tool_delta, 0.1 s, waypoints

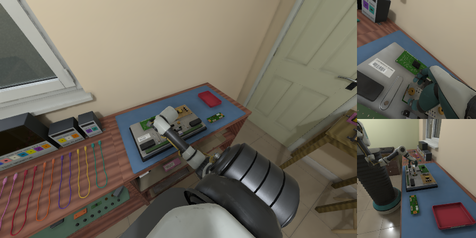R -110 604 497, 0 100 -1, -51 1 86, 46, tips 15 16 124, 24 76 126, 6 78 125, -10 40 66, -21 39 60. Base. Head -46 46. Camera 713, 0 72 69, 100 0 0

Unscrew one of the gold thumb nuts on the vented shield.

R500500500499499499496t500502500i500497500m501496500r500500500l500500500 B500500500 E504500
